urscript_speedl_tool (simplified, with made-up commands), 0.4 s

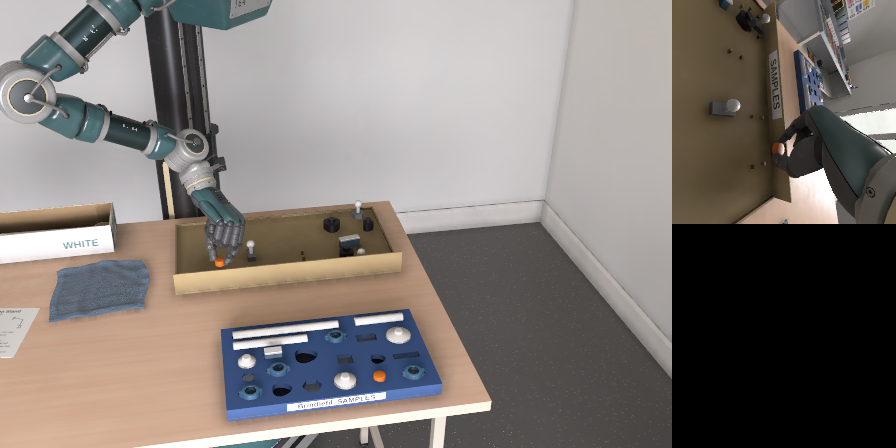R -230 801 1277, -16 93 -32, 89 0 -45, 7, tips 15 30 124, 16 61 126, 6 44 69, -9 40 61, -21 40 55. Base. Camera 1600, 0 49 87, 100 0 0

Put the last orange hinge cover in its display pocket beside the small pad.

speedl(in_tool([-0.160, 0.134, -0.011, -0.02, -0.02, -0.06]), a=5)
rq_move(255)
set_thumb([0.000, 0.000, 0.000])
set_index([-0.002, 0.003, 0.000])
set_middle([0.000, 0.000, 0.000])
set_ring([-0.002, 0.002, -0.001])
set_little([0.000, 0.000, 0.000])
set_base([0.000, 0.000, 0.000])
